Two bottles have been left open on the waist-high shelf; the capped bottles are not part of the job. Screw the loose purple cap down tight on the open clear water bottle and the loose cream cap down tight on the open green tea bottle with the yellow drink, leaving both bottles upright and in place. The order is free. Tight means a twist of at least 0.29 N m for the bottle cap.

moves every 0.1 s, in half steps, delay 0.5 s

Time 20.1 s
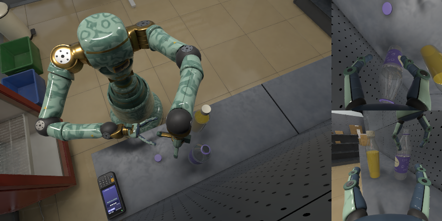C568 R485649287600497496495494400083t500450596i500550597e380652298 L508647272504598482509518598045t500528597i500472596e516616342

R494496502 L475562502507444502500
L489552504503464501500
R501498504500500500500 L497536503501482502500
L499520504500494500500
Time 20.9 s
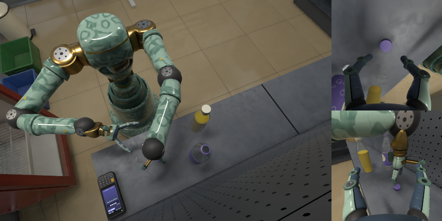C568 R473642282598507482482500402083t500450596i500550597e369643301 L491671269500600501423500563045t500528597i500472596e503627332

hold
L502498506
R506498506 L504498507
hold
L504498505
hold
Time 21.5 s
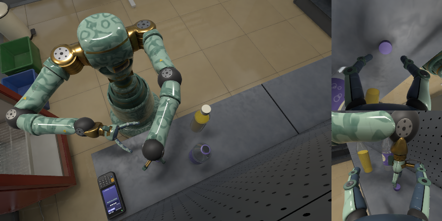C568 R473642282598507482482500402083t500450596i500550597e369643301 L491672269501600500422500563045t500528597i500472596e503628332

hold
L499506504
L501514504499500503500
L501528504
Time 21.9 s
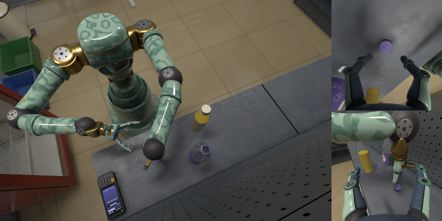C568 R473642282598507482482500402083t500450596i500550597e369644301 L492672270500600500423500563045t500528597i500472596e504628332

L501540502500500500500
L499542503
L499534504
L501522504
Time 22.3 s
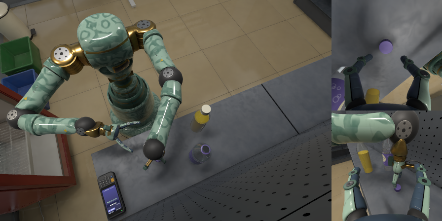C568 R473642282598507482482500402083t500450596i500550597e369644301 L492674270500600500422500563045t500528597i500472596e505629332

L501510504
L499504504
Le492496496
hold
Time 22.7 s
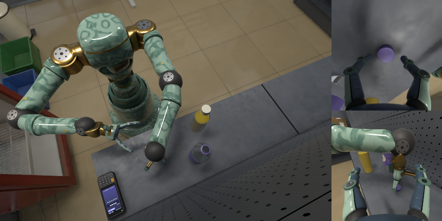C568 R473642282598507482482500402083t500450596i500550597e369644301 L492682269500600500423500563045t500528597i500472596e505633332

L501496504
Lt500495500i500505501
L502498506500498500500
Lt500495500i500505500
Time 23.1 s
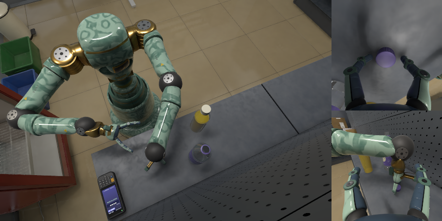C568 R473642282598507482482500402083t500450596i500550597e369644301 L492684269500600500422500563045t500528597i500472596e504634331

Lt500495500i500505500
Lt500495500i500506500
L501498504500502500500t500494500i500505500
Lt500494500i500506500
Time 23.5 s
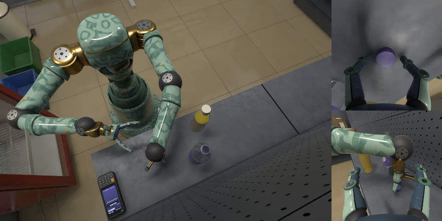C568 R473642282598507482482500402083t500450596i500550597e369644301 L492684269500600500422500563039t500525597i500475597e504633331

Lt500491497i500514496
Lt500476487i500535479
Lt500466474i500544457
L499496504t500464470i500543451
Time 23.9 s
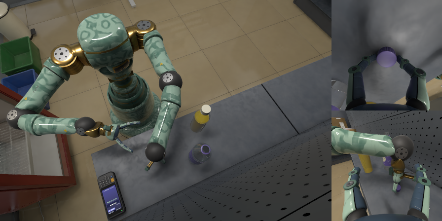C568 R473642282598507482482500402083t500450596i500550597e369644301 L492684270500600501422500563029t500519597i500480597e504633331

L499486504498500501500i500544451
L501472504498498501500t500466473i500544450
L504442505498492501500t500468475i500545449
R503500503 L505412509494482500500t500469477i500546448
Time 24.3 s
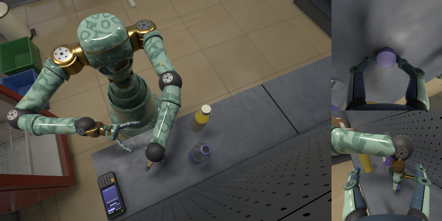C568 R473642282598507482482500402083t500450596i500550597e369644301 L492684269500600501423500563024t500516596i500482597e504633331

R509500503 L516396518485462499500
R521500500 L528390527475446500500
R545500496 L530388528472440503500e546430550
R567502493 L528386527474442504500
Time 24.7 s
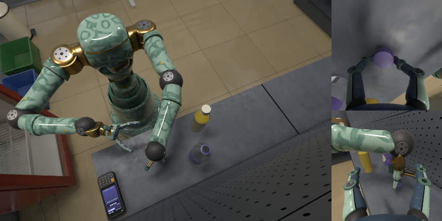C568 R473642282598507482482500402083t500450596i500550597e369644301 L492678269500600500421500561023t500513594i500479596e505630332

R584504487499502498500e584514473 L528386529483446506500
R592506485e596516477 L533384531494450506500
R591504488e594510484 L541390537507450510500
R582504488e585504491 L549400547516450512500
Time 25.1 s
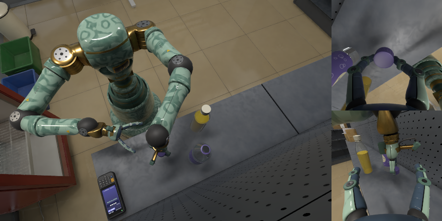C568 R478642281598507482482500402083t500450596i500550597e374645299 L497654273502599484405507529023t500513594i500479596e515616341

R568502491e572500496 L555418554521450512500
R551500494499502498500e554498499 L555440554523448512500
R533500498e536496501 L541480541520456510500
R516500499e521496501 L525516526514466506500t500470478i500545448
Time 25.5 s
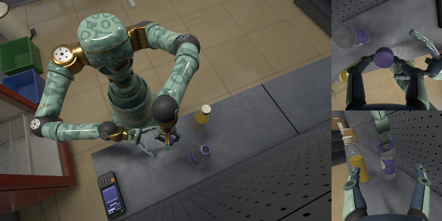C568 R497644278598506481481500402083t500450596i500550597e393648294 L505630280505598480401503490023t500513594i500479596e516604348

Re511498501 L513528513507482502500
L502520508502494499500
R499498503 L497510505
R499498503
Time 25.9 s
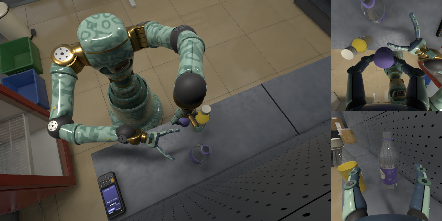C568 R509644276598505481481500402083t500450596i500550597e405648293 L515618290500600497411499455023t500513594i500479596e514600350

hold
hold
hold
hold
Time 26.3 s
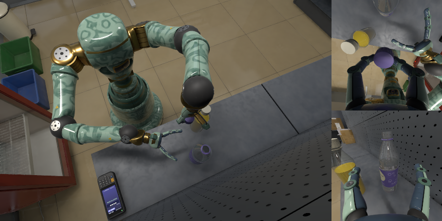C568 R510644276598505480480500402083t500450596i500550597e406648294 L517622291500600500415500447023t500513594i500479596e517601351

R496498501 L496500501
R494498502
hold
L497498503
Lt500470479i500545447
R501500502
R504510501
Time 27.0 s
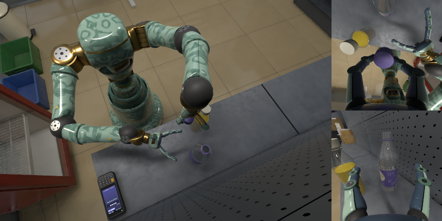C568 R510644276598505480480500402083t500450596i500550597e405648294 L517623291500600500415500448023t500513594i500479596e517602351

R513524500499500498500
R532540494499500496500
R549554490501498496500
R563552488
R570540488499500498500
